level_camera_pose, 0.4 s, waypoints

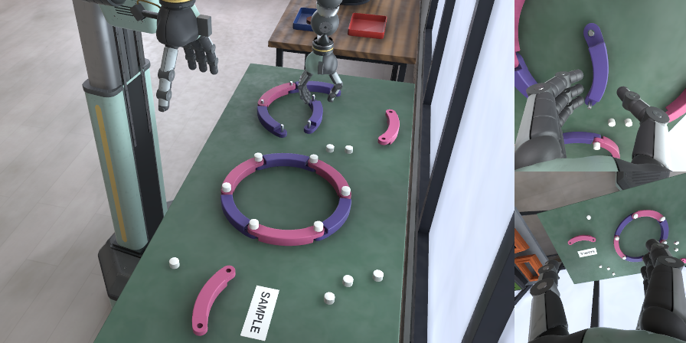R -128 496 878, 0 100 0, 38 0 92, 126, tips 0 -75 145, 23 74 147, 0 74 147, -23 74 147. L 190 856 1435, 1 100 -1, 99 -1 -16, 51, tips 0 35 145, 23 -33 147, 0 -34 147, -23 -33 146. Base. Camera 934, 0 62 78, 100 -1 0
R468624470500600500538500592126t500500500i500500500m500500500r500500500 L548714609501600499599499484051t500500500i500500500m500500500r500500500 B500500500

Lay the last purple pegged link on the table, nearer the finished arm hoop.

L547725609501600499599499484031t500488500i500512500m500512500r500511500
